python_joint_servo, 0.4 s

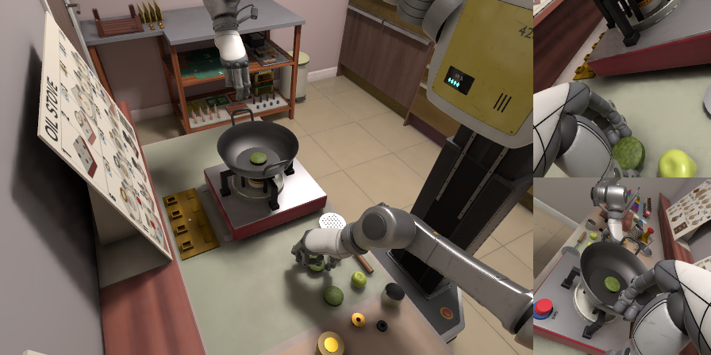R joints 77 96 -84 113 133 -54 -63, 512 -396 267, 0 0 -100, 19 98 0, 46, tips 14 20 134, 26 82 135, 7 82 135, -11 44 71. L joints 46 44 -85 118 18 -52 56, 504 39 25, 0 0 -100, -70 71 0, 38, tips 14 -23 134, 26 -77 135, 7 -77 135, -11 -45 66. Torso joints 792. Base. Camera 799 350 699, -32 -64 -69, -90 44 1
right.servo_j([1.343, 1.681, -1.463, 1.971, 2.327, -0.934, -1.093])
right.gripper.move(0.046)
right.move_thumb(0.014, 0.020, 0.134)
right.move_index(0.026, 0.082, 0.135)
right.move_middle(0.007, 0.082, 0.135)
right.move_ring(-0.011, 0.044, 0.071)
left.servo_j([0.797, 0.772, -1.480, 2.056, 0.309, -0.899, 0.979])
left.gripper.move(0.038)
left.move_thumb(0.014, -0.023, 0.134)
left.move_index(0.026, -0.077, 0.135)
left.move_middle(0.007, -0.077, 0.135)
left.move_ring(-0.011, -0.045, 0.066)
torso.move(0.792)
base.move(0.000, 0.000, 0.000)

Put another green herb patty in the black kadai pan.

right.servo_j([1.341, 1.680, -1.464, 1.970, 2.327, -0.932, -1.095])
right.move_thumb(0.013, 0.020, 0.134)
right.move_index(0.025, 0.082, 0.135)
left.servo_j([0.902, 0.726, -1.414, 2.183, 0.396, -1.145, 1.104])
left.gripper.move(0.022)
left.move_thumb(0.015, -0.027, 0.133)
left.move_index(0.026, -0.074, 0.135)
left.move_middle(0.007, -0.074, 0.135)
left.move_ring(-0.011, -0.045, 0.065)
